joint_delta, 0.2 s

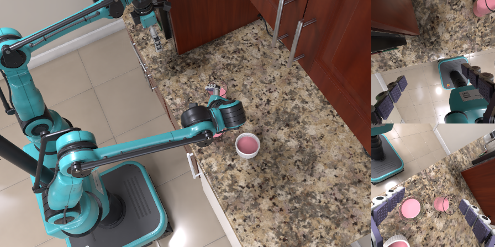R joints 7 30 103 39 101 40, 593 -93 1107, -12 63 -76, 71 59 38, 116. L joints 6 16 92 0 90 -6, 555 235 1139, 0 0 -100, 0 -100 0, 116. Torso joints 124. Camera 396 -644 2202, 10 42 -90, 90 -43 -10

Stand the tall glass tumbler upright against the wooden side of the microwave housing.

R518595539619540640500 L500500500500501500500
